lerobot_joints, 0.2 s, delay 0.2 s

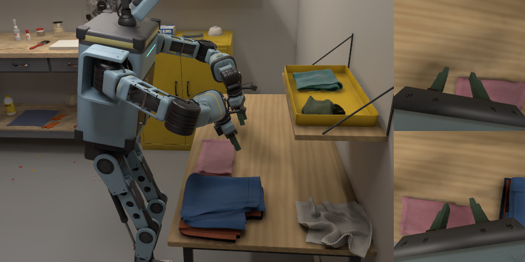R joints 88 37 -100 114 51 -68 68, 449 -110 914, 37 13 -92, 32 -95 0, 47. L joints 80 34 -87 104 57 -77 64, 479 126 913, 28 -5 -96, -15 -99 1, 49. Torso joints 505. Base. Camera 478 -1594 1717, -11 89 -45, 99 10 -4
{"right_j1.pos": 87.9, "right_j2.pos": 36.5, "right_j3.pos": -100.5, "right_j4.pos": 114.0, "right_j5.pos": 50.8, "right_j6.pos": -67.9, "right_j7.pos": 68.0, "right_grip.pos": 43, "left_j1.pos": 80.2, "left_j2.pos": 34.2, "left_j3.pos": -87.4, "left_j4.pos": 104.0, "left_j5.pos": 56.8, "left_j6.pos": -77.3, "left_j7.pos": 63.8, "left_grip.pos": 44, "t1.pos": 504.6, "forward.pos": 0.0, "left.pos": 0.0, "turn_left.pos": 0.0}

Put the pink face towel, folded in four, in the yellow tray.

{"right_j1.pos": 83.5, "right_j2.pos": 31.3, "right_j3.pos": -101.6, "right_j4.pos": 125.5, "right_j5.pos": 43.6, "right_j6.pos": -81.9, "right_j7.pos": 90.4, "right_grip.pos": 49, "left_j1.pos": 80.4, "left_j2.pos": 20.2, "left_j3.pos": -85.7, "left_j4.pos": 91.2, "left_j5.pos": 68.1, "left_j6.pos": -85.4, "left_j7.pos": 64.9, "left_grip.pos": 47, "t1.pos": 504.7, "forward.pos": 0.0, "left.pos": 0.0, "turn_left.pos": 0.0}
